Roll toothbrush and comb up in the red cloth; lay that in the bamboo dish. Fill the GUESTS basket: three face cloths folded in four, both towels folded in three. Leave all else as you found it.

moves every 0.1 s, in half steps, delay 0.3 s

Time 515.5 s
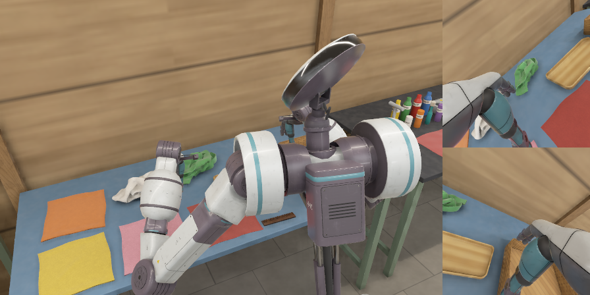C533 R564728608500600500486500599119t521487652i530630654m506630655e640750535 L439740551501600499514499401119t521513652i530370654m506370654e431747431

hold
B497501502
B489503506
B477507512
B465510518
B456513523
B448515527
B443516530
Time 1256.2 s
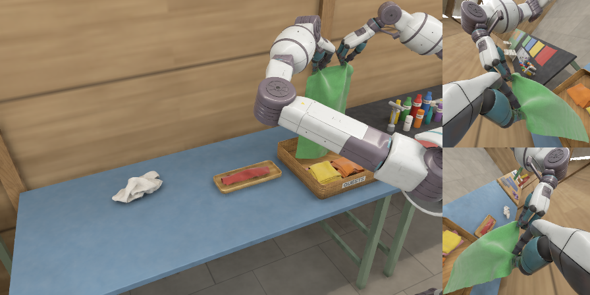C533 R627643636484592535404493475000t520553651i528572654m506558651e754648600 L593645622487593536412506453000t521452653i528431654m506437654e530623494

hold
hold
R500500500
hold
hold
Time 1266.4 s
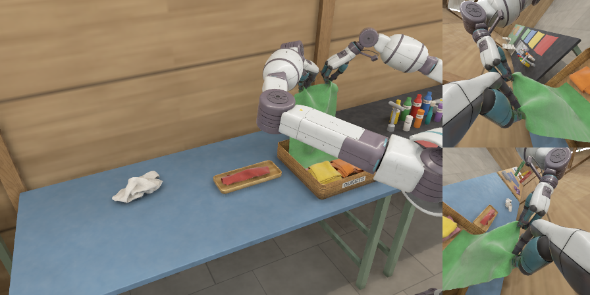C533 R617674656485593534404493475000t520553651i528572654m506558651e745662602 L583675641487593535412506452000t521453653i527431654m505437654e533637505

R489518525 L489518525
R488516523 L491516524
R491518524 L491518524
R491514524 L488514523
R490514522 L490516522
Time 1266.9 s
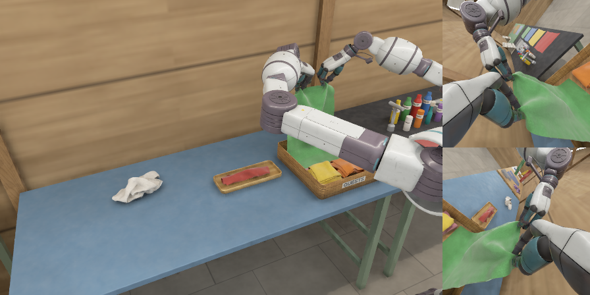C533 R614679662485593534404493475000t520553651i528572654m506558651e740663602 L580680648487593535412506452000t521453653i527431654m505437654e536640510

R492516521 L492516521
R493514518 L491514519e510502518
R493510514e490498502 L494508516
R496506511 L496506511
R498496505 L498498505
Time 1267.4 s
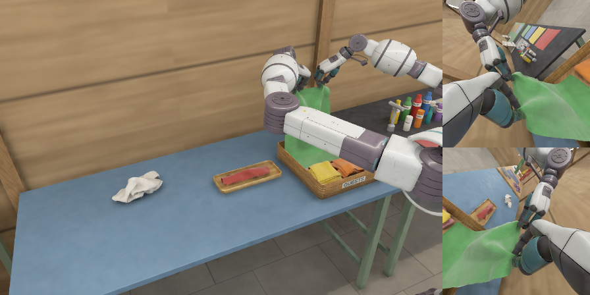C533 R612683668485593534403493475000t520553651i528572654m506558651e735665602 L577684654487593535412506452000t521453653i527431654m505437654e539644515

hold
hold
hold
hold
hold
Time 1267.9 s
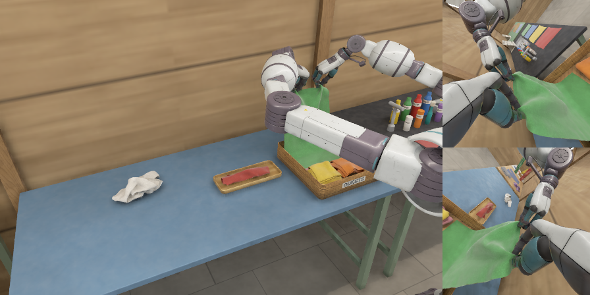C533 R611684670485593534403493475000t520553651i528572654m506558651e733665602 L576685656487592536412506452000t521453653i527431654m505437654e541644517

hold
hold
L502500499
hold
hold
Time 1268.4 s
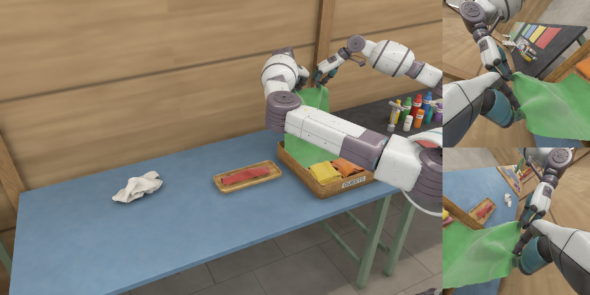C533 R611684670485593534403493475000t520553651i528572654m506558651e733665602 L576685656487592536412506452000t521453653i527431654m505437654e540644517

hold
hold
hold
hold
hold
hold
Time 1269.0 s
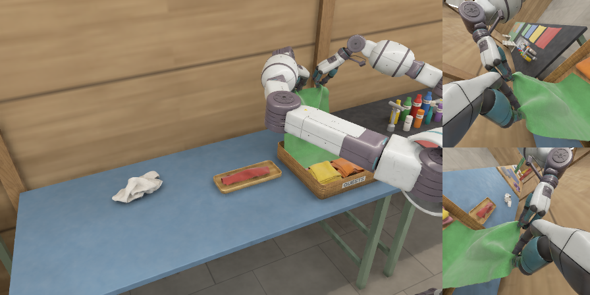C533 R611684670485593534403493475000t520553651i528572654m506558651e733665602 L577685656487592536412506452000t521453653i527431654m505438654e540644517

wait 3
R504502494 L504502494
R507506486 L507506486497500499500
R511508480498498501500 L510508478
R513510475497498499500 L513510475497502499500
R515514474497500499500 L512512473497502497500
R513516475496500500500 L512514473497500497500
R512518473 L513516475
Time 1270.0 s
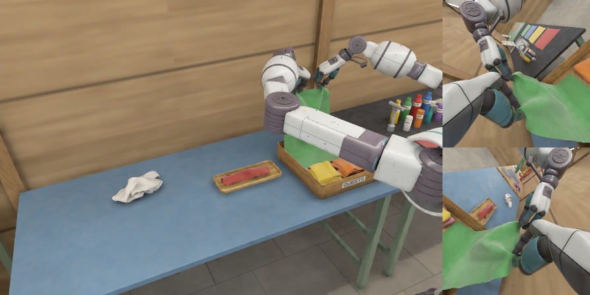C533 R612685667484593534404493474000t520553651i528572654m506558651e736666602 L578687653487593535412505452000t521453653i527431654m505438654e539644515

R512518473497500499500 L513518475497500499500e488498483
R513520475497500499500 L510520474497500497500
R511520475497500499500 L510518474497500497500
R509522476497500497500 L508524474
R509522476e519504498 L509522476497500499500
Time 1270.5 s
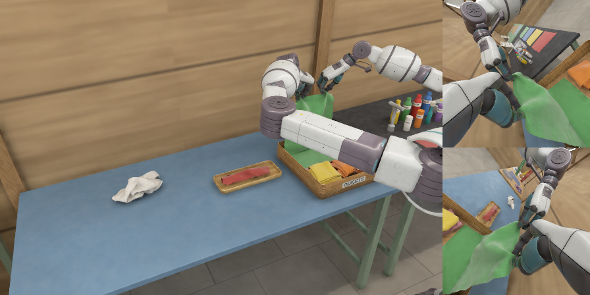C533 R616690660485594531404493474000t520553651i528572654m506558651e743670601 L581691646488594533412505452000t521453653i527431654m505438654e535645510

R509524476497500499500 L510522478
R510524478496500500500 L510522478497502499500
R510522478 L510522478e493502488
R510524478497500499500 L510526478497500497500
R509524476497500499500 L509526476
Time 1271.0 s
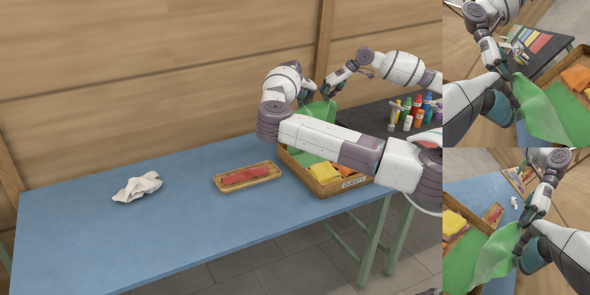C533 R619696653486595530403494475000t520553651i528572654m506558651e749672600 L584697639489595530412505452000t521453653i527431654m505438653e532647506

R510526478 L509526476497500499500
R509524476497500499500 L510522478497500499500
R509522476 L510522478497500499500
R509524476497498499500 L509524476
R510524478 L511524475497500499500e493502488
